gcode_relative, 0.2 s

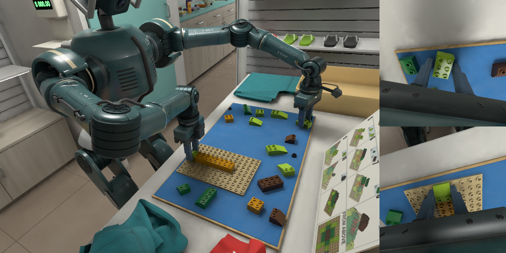R 312 -28 37, 1 0 -100, 2 100 0, 30. L 602 319 31, 1 -1 -100, -31 -95 0, 40. Base. Camera 667 -559 543, -47 70 -53, 86 51 -9

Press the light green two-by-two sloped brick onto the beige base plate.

T1 G91 G1 X0.0 Y0.0 Z0.0 A0.0 B0.0 C0.0 S0.8
